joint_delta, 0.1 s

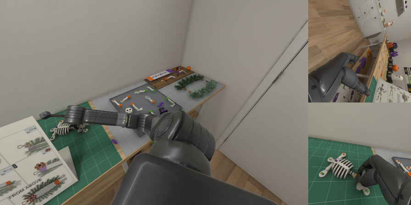R joints 34 34 -29 100 10 -86 85, 565 -290 30, 30 20 -93, 62 -78 3, 0, tips 14 38 124, 17 55 125, 7 45 62, -10 43 56, -22 42 51. L joints -19 33 38 111 21 -44 137, 404 609 101, 100 0 -6, 3 -82 57, 96, tips 15 12 123, 21 -106 124, 4 -106 125, -13 -107 122, -28 -104 102. Torso joints 316. Base. Head -69 41. Camera 32 -78 553, 25 -70 -66, -93 -36 2

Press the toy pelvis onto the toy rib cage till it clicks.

R518487484471493510504500t502513496i502488495m500500500r500500500l501499500 L500499499499500502500500 T501 B500500500
